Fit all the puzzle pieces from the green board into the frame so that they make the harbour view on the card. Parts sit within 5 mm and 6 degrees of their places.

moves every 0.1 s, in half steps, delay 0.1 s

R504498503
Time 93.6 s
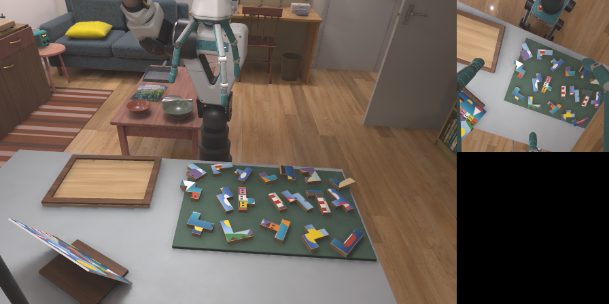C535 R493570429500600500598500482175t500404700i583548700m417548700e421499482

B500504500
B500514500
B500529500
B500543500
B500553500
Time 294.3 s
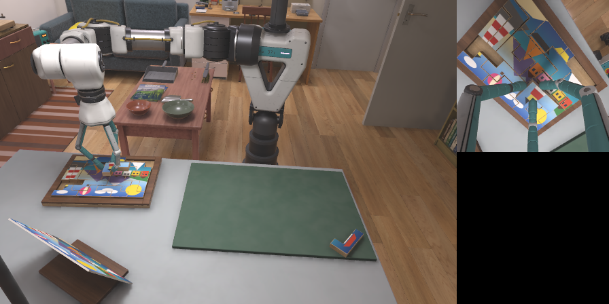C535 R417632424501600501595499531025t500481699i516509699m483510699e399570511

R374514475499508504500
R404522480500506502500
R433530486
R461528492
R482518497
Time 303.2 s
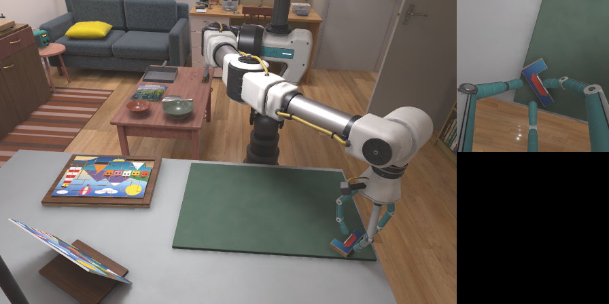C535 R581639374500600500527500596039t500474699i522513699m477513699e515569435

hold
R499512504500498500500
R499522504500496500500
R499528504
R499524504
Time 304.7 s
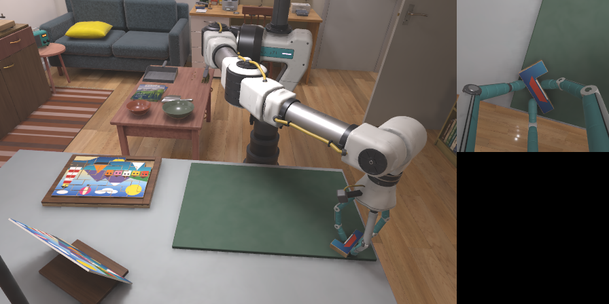C535 R580644374500600500525500597029t500479699i518511700m482510699e514572435

hold
Ri496497499
Rm503500500
hold
hold
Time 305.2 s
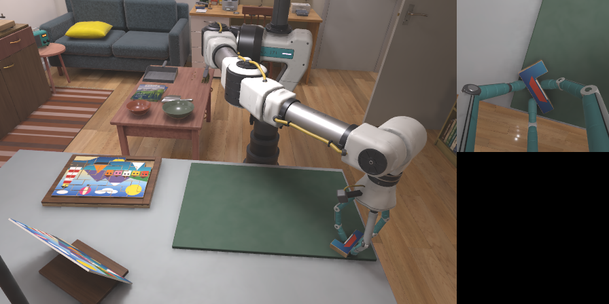C535 R580644374500600500525500597028t500479699i518510700m482509699e514572435

R502482502
R499466504
R489448508498494500500
R473438516500486500500
R447444530500474500500
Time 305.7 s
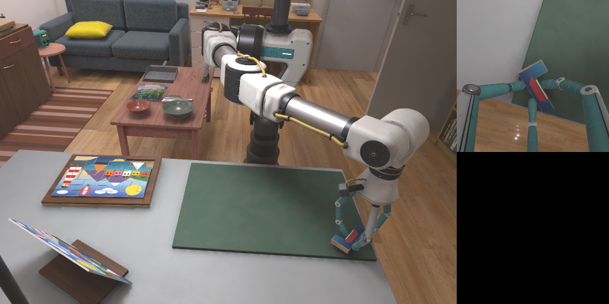C535 R579638375500600500522500597028t500479699i518510700m483509699e512568434

R422456545500464500500
R392470561500450500500
R370480573502438500500
R354488581502430500500
R348492586502426500500
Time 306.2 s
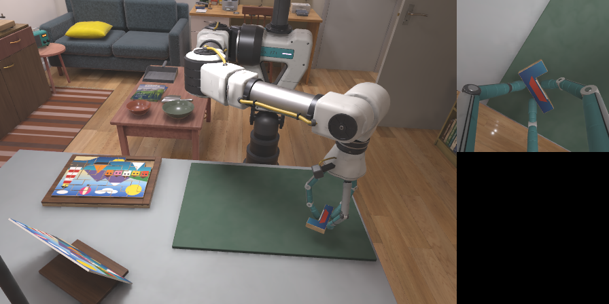C535 R558632386500600499488501599028t500480699i518510700m483509699e483565434

R345494588502426500500
R345496588502426500500e334500554
R347498586502426500500t500501500m503501499e341504565
R347498586502424502500
R349500587502424502500t500502500m502499499
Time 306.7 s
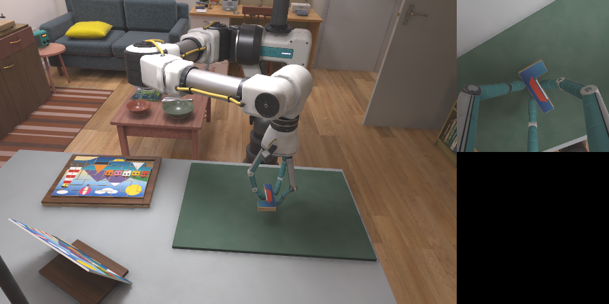C535 R530631401501600499445501584028t500479699i519510700m483510699e455565442

R349498587502426502500
R350498585502426502500
R350498585502426500500
R350500585502426502500
R348500586502426502500
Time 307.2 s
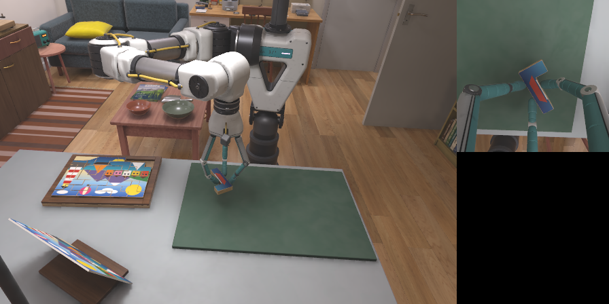C535 R497631419501600499409501542027t500480699i519510700m483509699e421568466

R349498587502424502500e396510652
R350500585502424502500e407508662
R350500585502424500500
R350502585502426500500m503501500
R354504583502428502500
